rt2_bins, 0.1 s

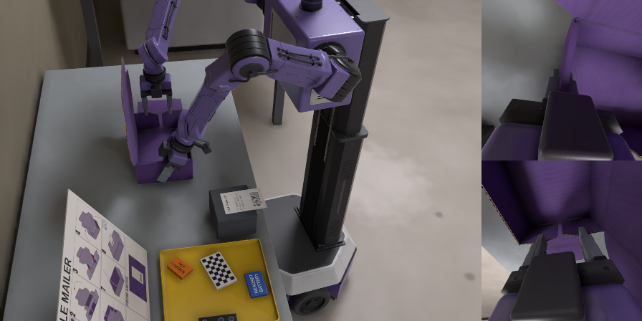R 491 -111 85, 1 0 -100, 99 -14 1, 65. L 530 129 25, 47 -6 -88, -14 -99 -1, 13. Base. Camera 665 1267 1147, -23 -69 -68, -95 30 2

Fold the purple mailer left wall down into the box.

0 127 122 133 128 127 117 97 128 128 130 128 128 128 234 128 128 128
